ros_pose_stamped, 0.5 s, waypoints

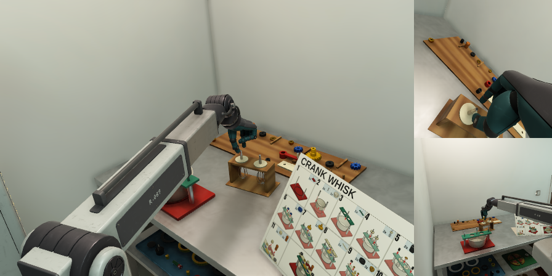R 692 400 1005, 0 0 -100, 93 36 0, 8, tips 15 28 122, 15 67 123, 7 36 87, -9 31 78, -19 32 70. Base. Camera 12 -619 1701, 42 78 -47, 84 -53 -11
pose: {position: {x: 0.6924, y: 0.3999, z: 1.0049}, orientation: {x: 0.565, y: 0.825, z: -0.002, w: 0.000}}
gripper: {position: 0.0081}
thumb: {thumb_x: 0.0149, thumb_y: 0.0284, thumb_z: 0.1218}
index: {index_x: 0.0152, index_y: 0.0669, index_z: 0.1226}
middle: {middle_x: 0.0066, middle_y: 0.0362, middle_z: 0.0869}
ring: {ring_x: -0.0088, ring_y: 0.0311, ring_z: 0.0781}
little: {little_x: -0.0187, little_y: 0.0324, little_z: 0.0704}
base: {forward: 0.0000, left: 0.0000, turn_left: 0.000}

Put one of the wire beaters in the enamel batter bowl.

pose: {position: {x: 0.6924, y: 0.4000, z: 0.9722}, orientation: {x: 0.562, y: 0.827, z: -0.002, w: 0.004}}
gripper: {position: 0.0074}
thumb: {thumb_x: 0.0146, thumb_y: 0.0282, thumb_z: 0.1218}
index: {index_x: 0.0146, index_y: 0.0669, index_z: 0.1225}
middle: {middle_x: 0.0066, middle_y: 0.0361, middle_z: 0.0869}
ring: {ring_x: -0.0088, ring_y: 0.0309, ring_z: 0.0777}
little: {little_x: -0.0176, little_y: 0.0322, little_z: 0.0702}
base: {forward: -0.0007, left: -0.0005, turn_left: 0.000}
